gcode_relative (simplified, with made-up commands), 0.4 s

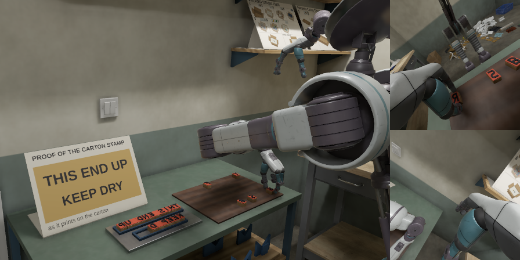R 561 -387 1368, 0 0 -100, 100 0 0, 119, tips 21 -14 152, 30 130 154, 6 130 155. L 499 -241 857, 0 -1 -100, 100 -4 0, 20, tips 22 -30 153, 23 -87 154, 9 -55 93. Base. Camera -314 978 1500, 72 -65 -26, -66 -75 4

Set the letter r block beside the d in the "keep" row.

T2 G91 G1 X0.5 Y1.8 Z6.5 A0.0 B0.0 C0.0 S16.5
T2 M100 (thumb) 0.1 -2.9 0.1
T2 M100 (index) 0.1 1.7 0.0
